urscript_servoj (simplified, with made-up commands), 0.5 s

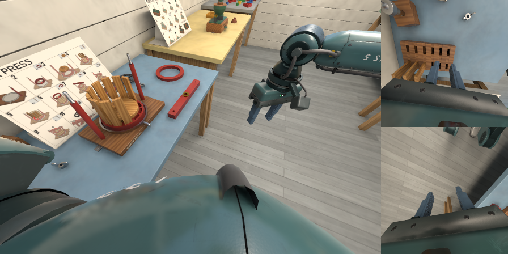R joints 106 34 -104 102 -78 82 -143, 447 -120 899, 0 1 -100, -49 87 1, 54. L joints 66 141 -78 103 -72 83 -52, 70 635 931, 1 -1 -100, -25 -97 0, 26. Torso joints 297. Base. Head 14 51. Camera 103 19 1220, 61 16 -77, 25 -97 0
right: servoj([1.8539, 0.5896, -1.8186, 1.7868, -1.3554, 1.4329, -2.4976])
right: rq_move(129)
left: servoj([1.1444, 2.4602, -1.3530, 1.7890, -1.2538, 1.4427, -0.9086])
left: rq_move(195)
set_torso([0.297])
set_base([0.000, 0.000, 0.0000])
set_head([0.2486, 0.8854])

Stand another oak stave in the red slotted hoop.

left: servoj([1.1803, 2.3504, -1.5050, 1.3200, -1.2562, 1.4310, -1.1748])
set_base([0.000, 0.000, 0.0003])
set_head([0.2471, 0.8854])
